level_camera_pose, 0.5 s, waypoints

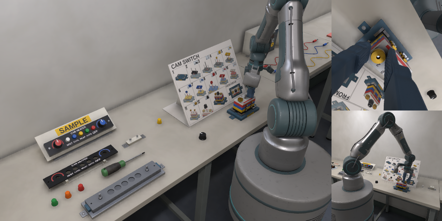R 405 865 1306, -4 99 -13, -29 -13 -95, 29. Base. Camera 956, 0 59 81, 100 0 0
R601716576496599487471487405029 B500500500

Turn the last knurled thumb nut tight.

R605716577511599492577487438029
